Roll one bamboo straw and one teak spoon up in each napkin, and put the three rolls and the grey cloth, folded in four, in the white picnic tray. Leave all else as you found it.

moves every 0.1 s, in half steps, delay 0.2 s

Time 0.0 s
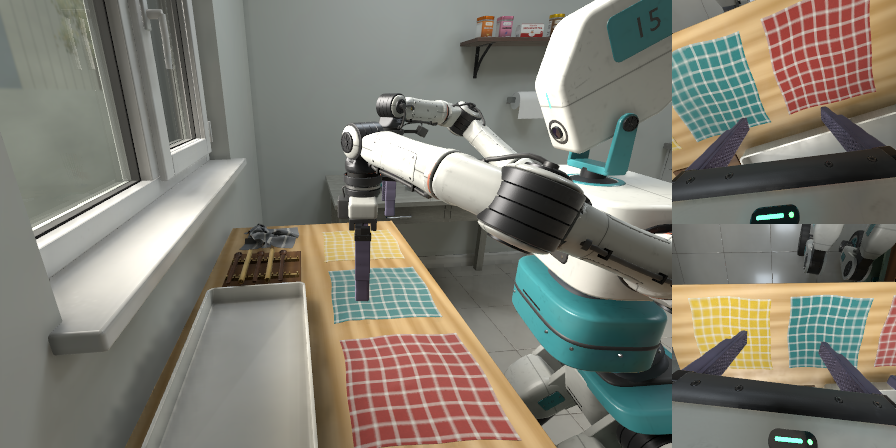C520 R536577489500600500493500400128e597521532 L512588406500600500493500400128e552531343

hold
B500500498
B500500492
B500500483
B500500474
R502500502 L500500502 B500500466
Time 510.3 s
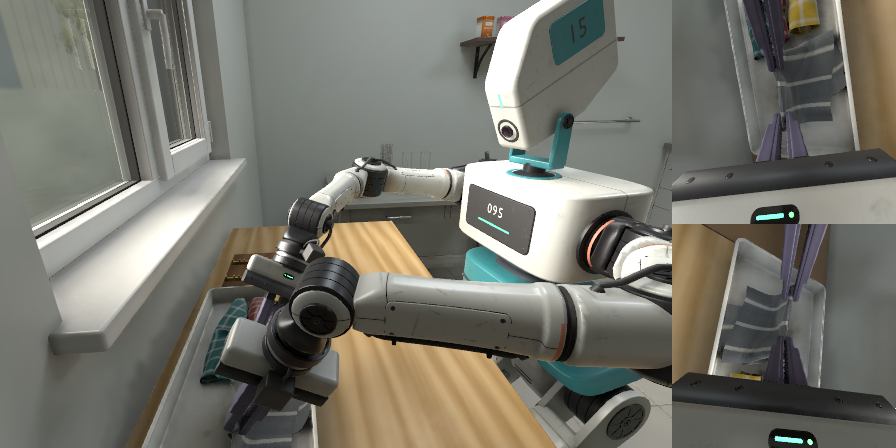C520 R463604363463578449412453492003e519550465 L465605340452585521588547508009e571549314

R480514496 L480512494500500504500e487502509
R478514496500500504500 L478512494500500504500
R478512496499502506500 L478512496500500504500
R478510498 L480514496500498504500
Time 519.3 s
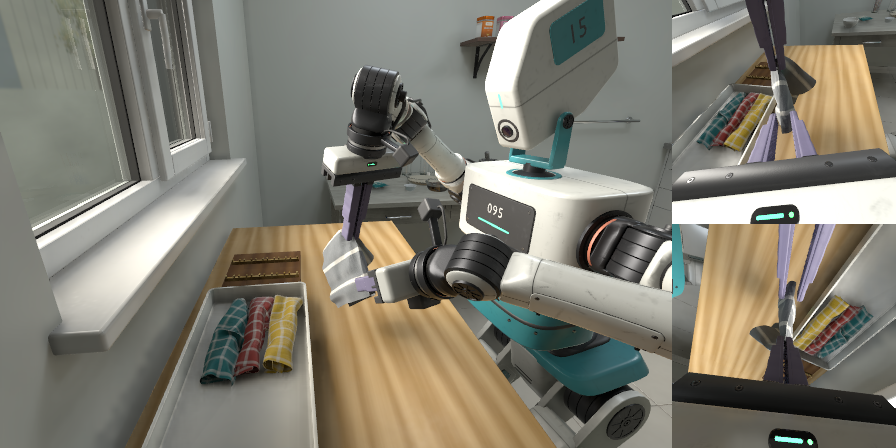C520 R506565407486596526411500454003e538516459 L513581393460550577589500546023e602552298

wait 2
L500502502
L497504506
L495506510
L495508510
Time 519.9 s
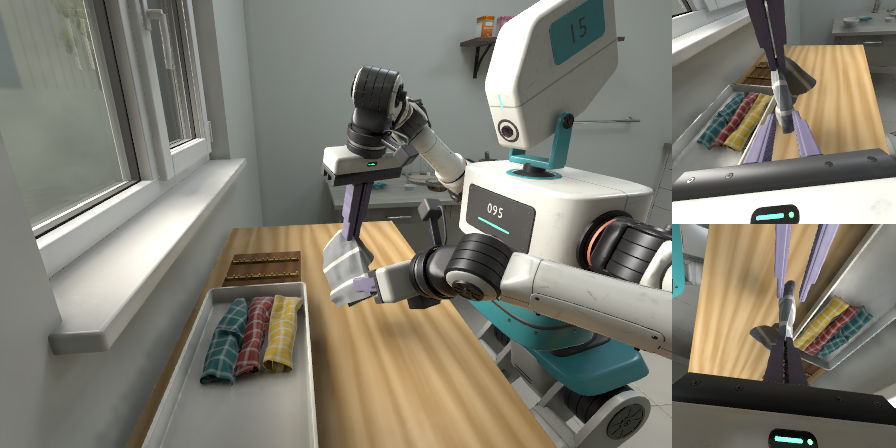C520 R506565407486596526411500454003e538516459 L513581393460550577589500546030e602552298

L495508510
L495506512
L493506511
L495506510
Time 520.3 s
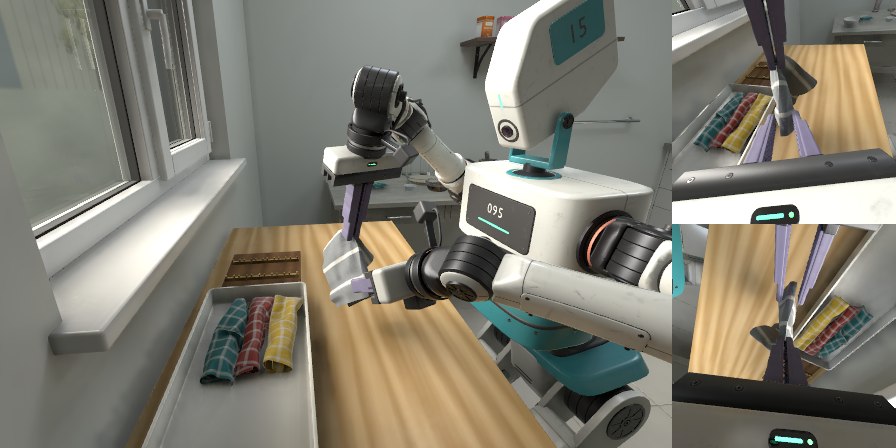C520 R506565407486596526411500454003e538516459 L512583395460550577589500546030e599552299

L495506506
L498504504
hold
hold
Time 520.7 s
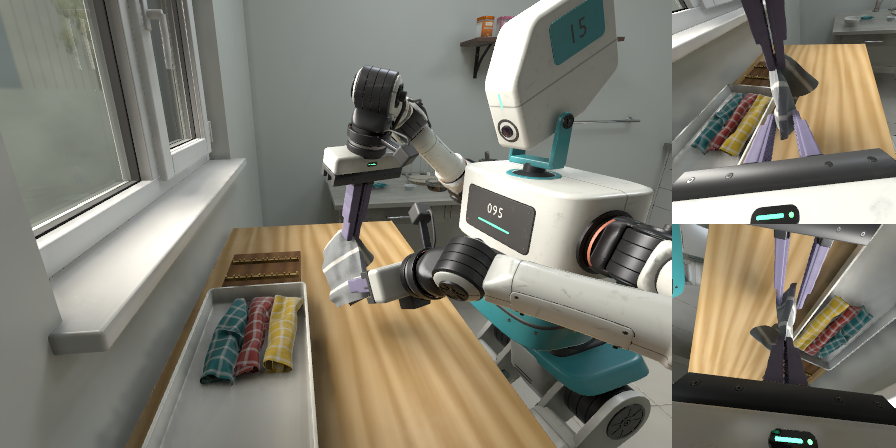C520 R506565407486596526411500454003e538516459 L511584397460550577589500546030e597552299

hold
hold
hold
hold
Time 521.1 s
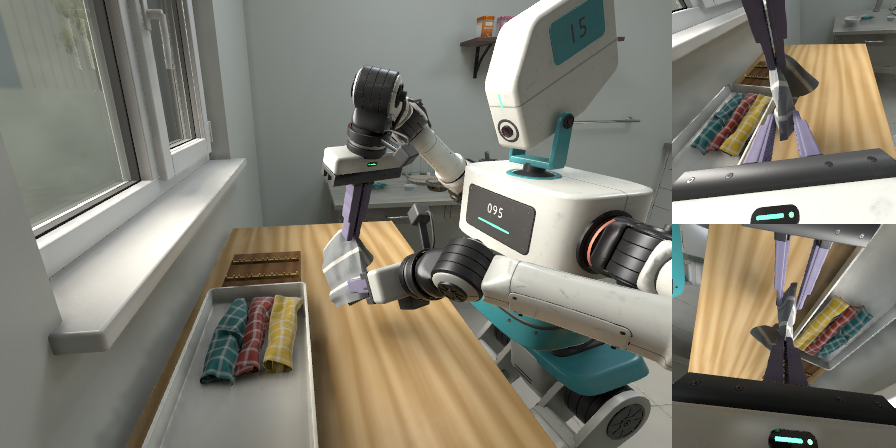C520 R506565407486596526411500454003e538516459 L510585397460550577589500546030e597552300

R499498506502498500500 L499498506502500502500
R497498512506498503500e508490503 L499500512506498505500
R497500516510496505500e512488501 L496502518508496505500
R496500518510496505500e512488501 L494504524510496505500
R494498522510496505500e512486503 L493504530512496505500
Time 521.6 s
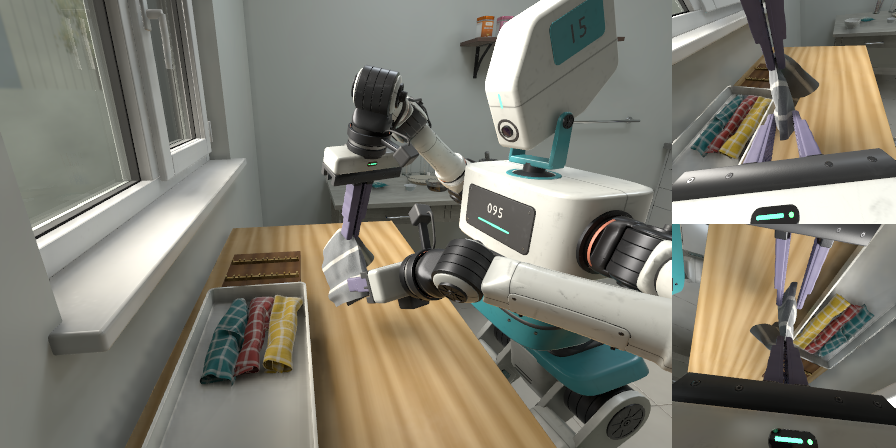C520 R506565408486595527411500454003e539515459 L510584398459549577589500546030e597552299

R494498524511496507500e512486503 L491502531511496507500
R496498524513494507500e512486503 L491502533511496507500
R496500524513494507500e512486503 L491504533513494507500
R496500526513496507500e512488505 L491504535513494507500
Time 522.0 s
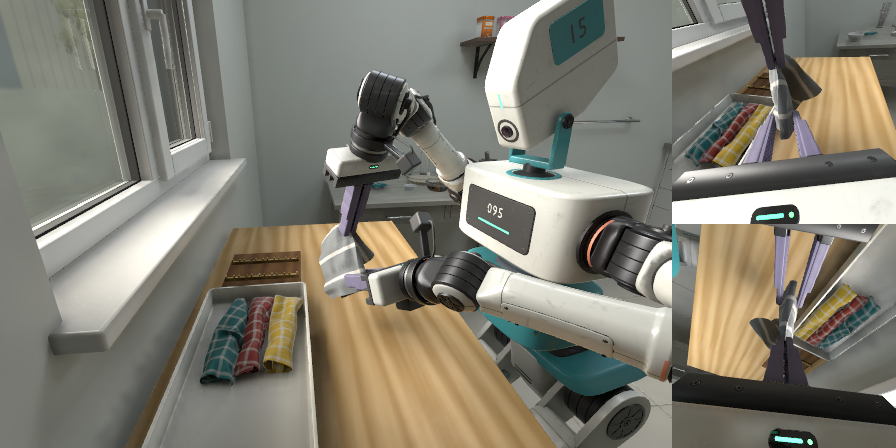C520 R505564412481592534413500451003e541512460 L509585404455541579587500549030e595554300

R493500528513496507500 L491502535513496507500
R494498526511494507500 L491504535513496507500
R496498524511494507500 L491504533511494509500
R496500524511496507500 L491502531511494509500
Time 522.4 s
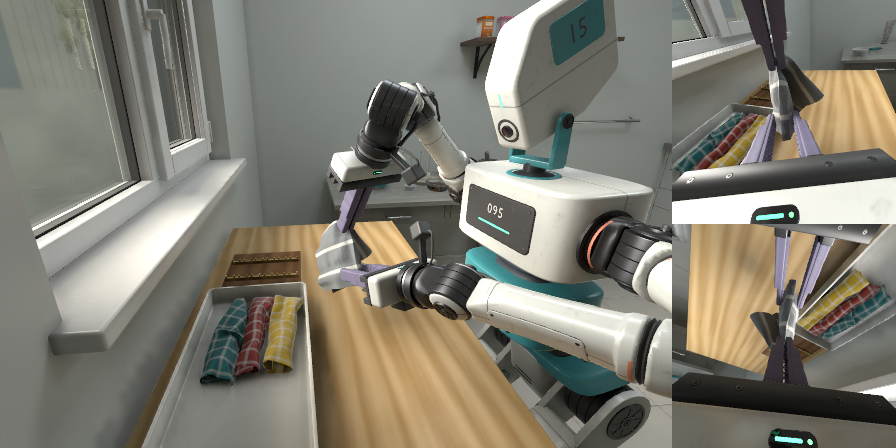C520 R503564418473586543415500447003e544509461 L507586412450529581585500553030e590555302

R496500522511496507500 L491500529509496507500
R496500518509496507500e510490503 L492502525510496505500
R497500516508496505500e516486501 L492502523508496505500
R499500514506498505500e516488499 L494502518506498505500
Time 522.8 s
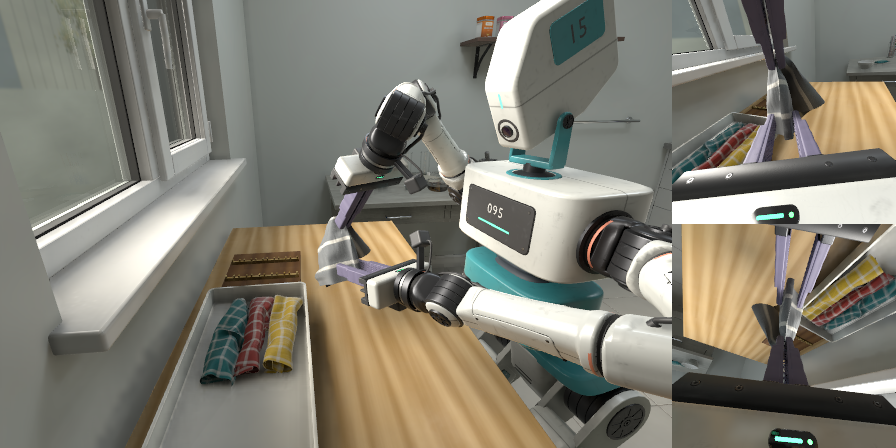C520 R502564423468581548417500444003e544507463 L505586419445520581583500556030e583554305

R499500510506498503500e512490499 L495500514506498505500
R500500504e508494499
hold
R500500500
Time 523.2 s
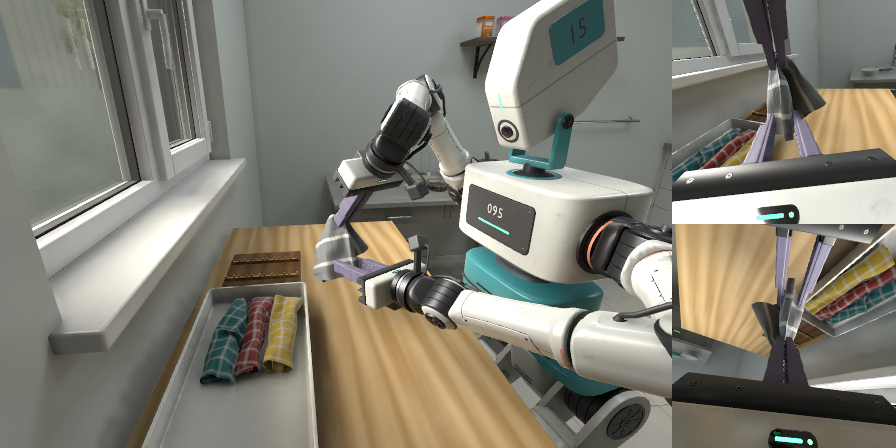C520 R502564427463577552418500442003e548505463 L503587423443513581582500557030e578554308

hold
hold
hold
hold
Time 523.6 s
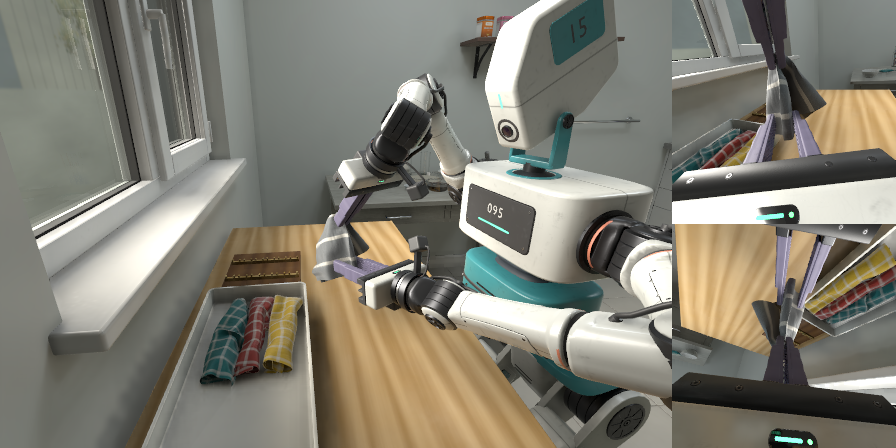C520 R502564427463577552419500442003e548505463 L503587424443512581582500558030e578555308

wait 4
L500500500500500500490
L500500500500500500490
L500500500500500500490
hold
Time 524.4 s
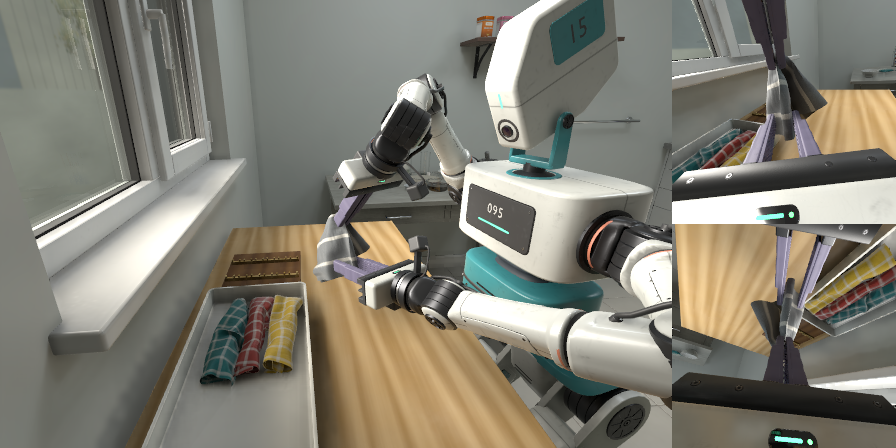C520 R502564427463577552419500442003e548505463 L503587424443512581582500558030e578554308

hold
hold
L500500502500500500493
hold
L500500500
